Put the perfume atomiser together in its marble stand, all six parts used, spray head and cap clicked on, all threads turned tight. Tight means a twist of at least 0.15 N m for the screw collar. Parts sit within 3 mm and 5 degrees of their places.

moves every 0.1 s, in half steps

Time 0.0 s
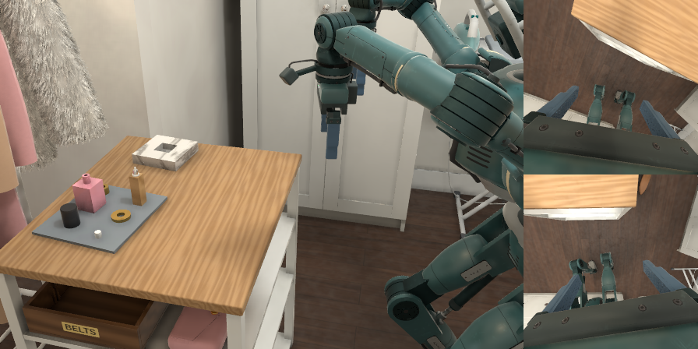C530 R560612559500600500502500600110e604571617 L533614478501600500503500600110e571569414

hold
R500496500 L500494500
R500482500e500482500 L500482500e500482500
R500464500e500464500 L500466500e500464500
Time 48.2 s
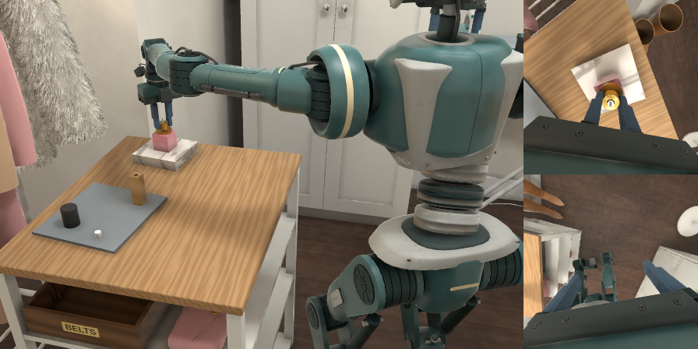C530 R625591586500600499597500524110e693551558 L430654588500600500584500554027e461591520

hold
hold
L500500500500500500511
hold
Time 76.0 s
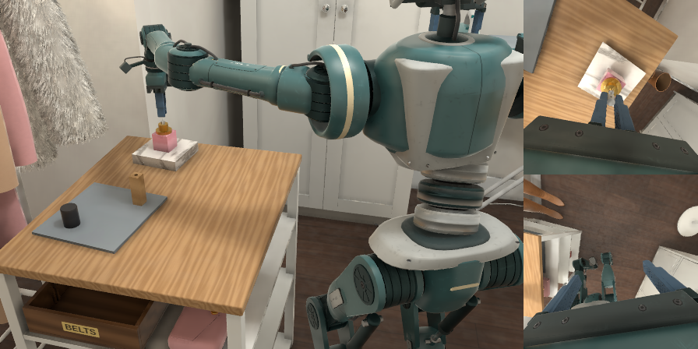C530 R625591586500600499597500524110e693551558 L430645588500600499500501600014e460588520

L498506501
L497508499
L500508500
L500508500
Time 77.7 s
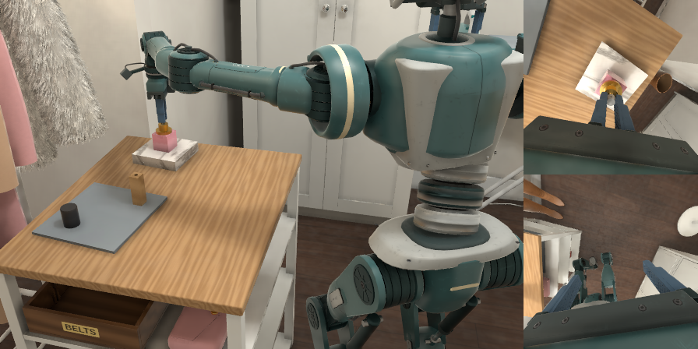C530 R625591586500600499597500524110e693551558 L430649588500600499500501600014e460589520

L500488500
L500488500
L500490500
hold
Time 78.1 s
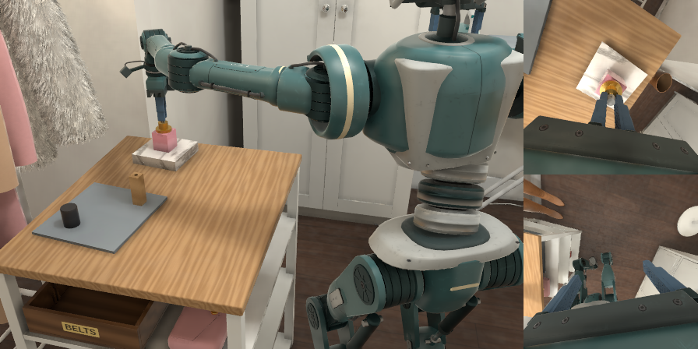C530 R625591586500600499597500524110e693551558 L430647588500600499500501600014e460589520

hold
L500504500
L500508500
L500508500
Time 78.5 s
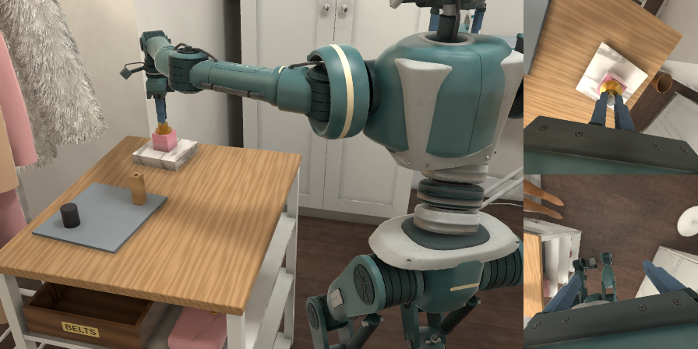C530 R625591586500600499597500524110e693551558 L430649588500600499500501600014e460589520

L501502502500500500515
hold
hold
hold
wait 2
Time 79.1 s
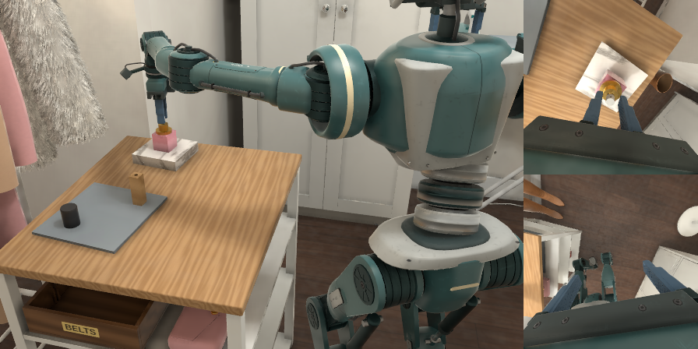C530 R625591586500600499597500524110e693551558 L430649588500600499500501600029e461589520

L501472497
L497448492500498500504
L484446465
L470466434500498500508
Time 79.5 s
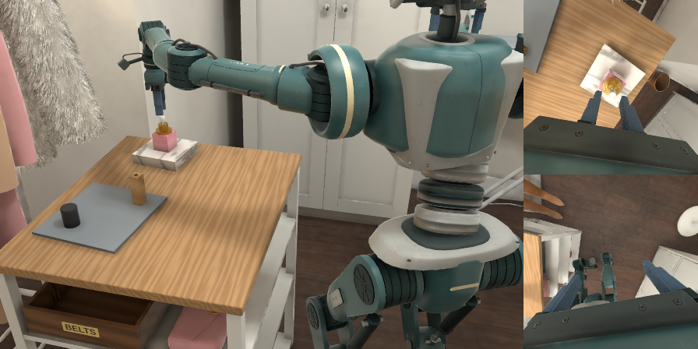C530 R625591586500600499597501524110e693551558 L429641586500600499500501600033e459586517

L460484411
L457496404500498500505
L456500402
L455500405500498500504
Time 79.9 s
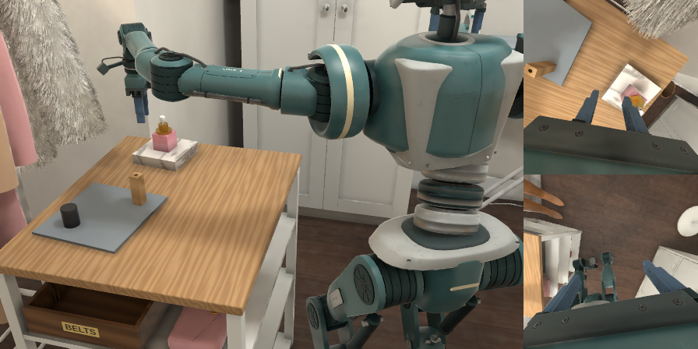C530 R625591586500600499597500524110e693551558 L420639567500600500498500600043e454587500

L455500405
L457502404500498500505
L456502402500496500500
L456502402499496498504
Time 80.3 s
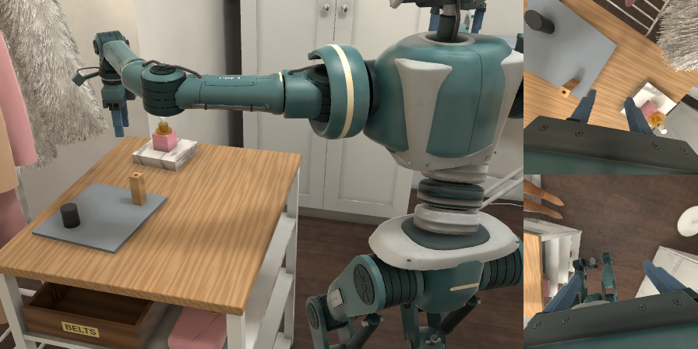C530 R625591586500600499597500524110e693551558 L411639547500600500497500600052e453588484

L456500402
L457504404
L459518407500498500500
L460536411
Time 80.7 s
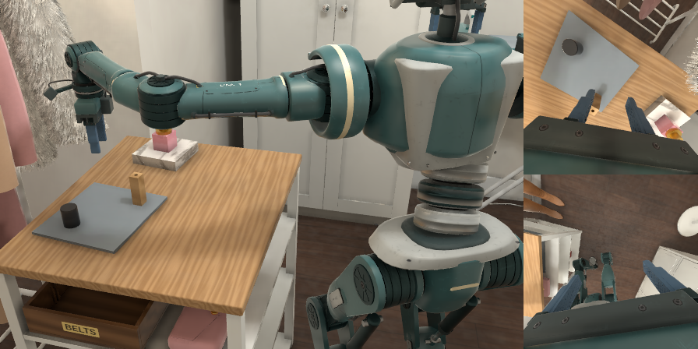C530 R625591586500600499597500524110e693551558 L402640527500600500495500600056e454590473

L460550416500498500500
L462558419500498500500
L464560421
L467556426498498501500
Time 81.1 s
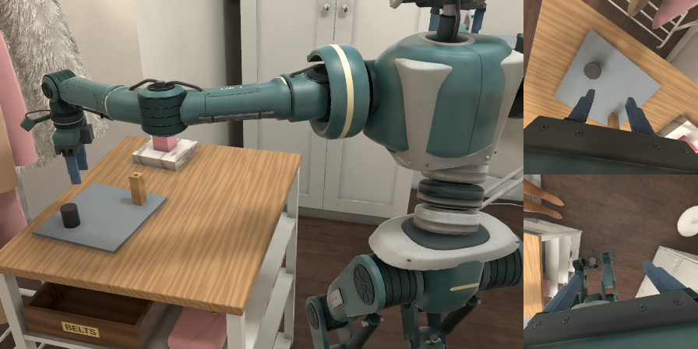C530 R625591586500600499597500524110e693551558 L394651510501600500494500600056e455591468

L472546437
L479534454501498502500
L488518475
hold
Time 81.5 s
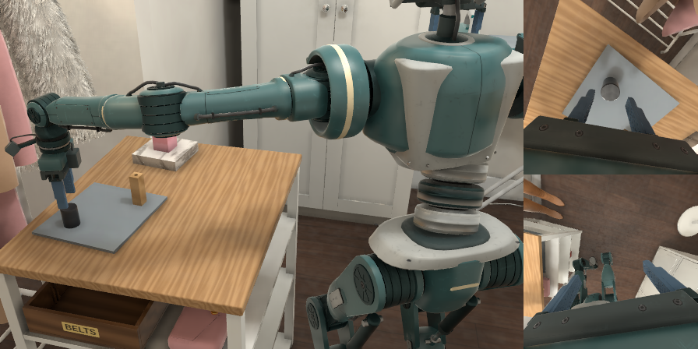C530 R625591586500600499597500524110e693551558 L389659499500600501493499600056e456591467

L500500500498500501500
hold
hold
L500528500
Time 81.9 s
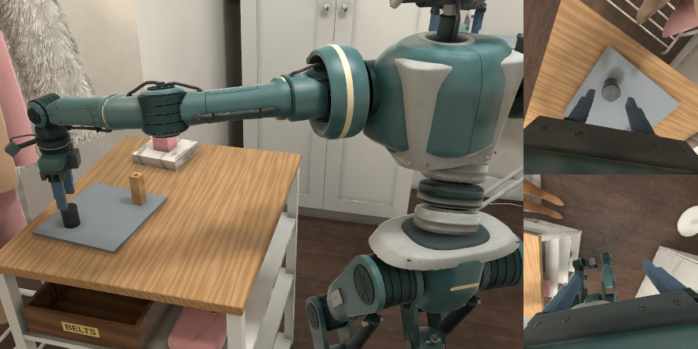C530 R625591586500600499597500524110e693551558 L389659499500600500493500600056e456591467

L499556503
L499566503499500498500
L499556503
L500534500
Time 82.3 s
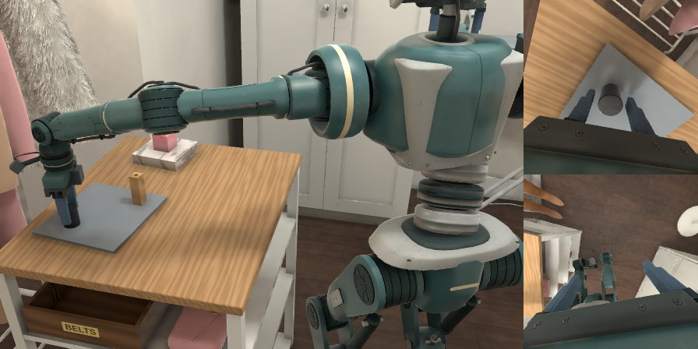C530 R625591586500600499597500524110e693551558 L389671500501600499493501600056e454592472

hold
hold
hold
L500500500500500500460
